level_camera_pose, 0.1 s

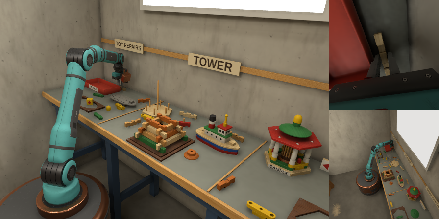R -331 608 1853, 5 100 4, 70 -6 72, 20. Base. Camera 636, 1 40 92, 100 -4 0
R417652713505600504570494572020 B500500500

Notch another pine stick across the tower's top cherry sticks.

R417652713505600504570493572000
